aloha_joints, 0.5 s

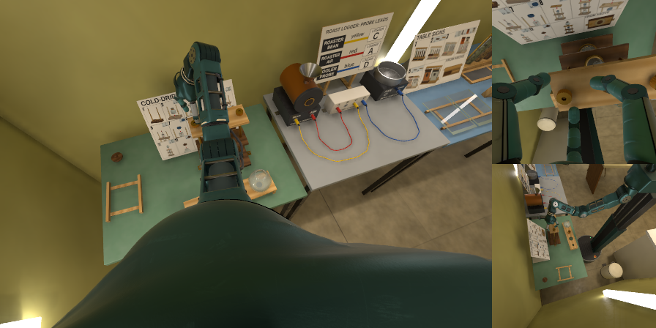R joints 4 47 70 33 -93 131, 643 18 1073, 0 0 -100, -59 -81 0, 62, tips 0 -47 152, 30 18 152, -32 18 152. Torso joints 785. Base. Camera 93 -17 1661, 46 -12 -88, -25 -97 0
[0.074, 0.828, 1.221, 0.579, -1.628, 2.284, 0.42, 0.000, -0.047, 0.152, 0.030, 0.018, 0.152, -0.032, 0.018, 0.152, 0.785, 0.000, 0.000, 0.000]

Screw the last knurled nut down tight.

[0.079, 0.870, 1.128, 0.702, -1.781, 1.992, 0.22, 0.000, -0.028, 0.150, 0.013, 0.008, 0.148, -0.014, 0.007, 0.148, 0.785, 0.000, 0.000, 0.001]
